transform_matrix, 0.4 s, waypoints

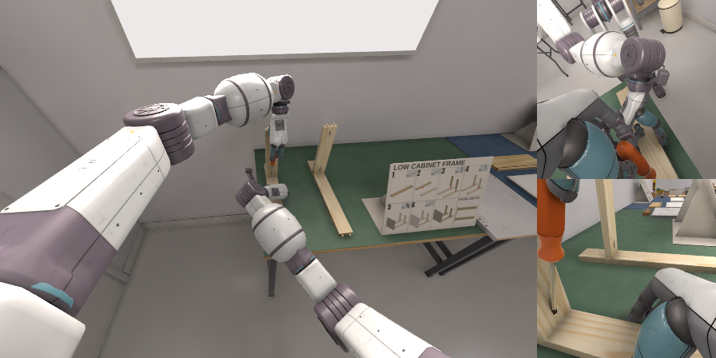R 723 -4 821, 53 9 -84, 15 -99 -1, 34, tips 21 20 153, 21 94 154, 9 56 79. L 781 1 1024, 24 4 -97, 95 17 25, 4, tips 22 -48 151, 37 -84 157, 8 -61 150. Base. Head 2 46. Camera 126 4 1537, 69 2 -72, 4 -100 0
right matrix: 0.833 0.152 0.532 0.723 0.122 -0.988 0.092 -0.004 0.540 -0.012 -0.841 0.821; gripper: 0.034; thumb: 0.021 0.020 0.153; index: 0.021 0.094 0.154; middle: 0.009 0.056 0.079
left matrix: -0.180 0.953 0.242 0.781 0.984 0.175 0.045 0.001 0.001 0.246 -0.969 1.024; gripper: 0.004; thumb: 0.022 -0.048 0.151; index: 0.037 -0.084 0.157; middle: 0.008 -0.061 0.150
base: 0.000 0.000 0.000
head: 0.036 0.802

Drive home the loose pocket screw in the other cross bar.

right matrix: 0.836 0.162 0.524 0.723 0.135 -0.987 0.090 -0.005 0.531 -0.004 -0.847 0.820; gripper: 0.018; thumb: 0.023 0.049 0.147; index: 0.026 0.065 0.148
left matrix: -0.179 0.955 0.238 0.781 0.984 0.175 0.038 0.000 -0.006 0.241 -0.970 1.023; gripper: 0.011; thumb: 0.024 -0.043 0.151; index: 0.036 -0.089 0.156; middle: 0.008 -0.067 0.150
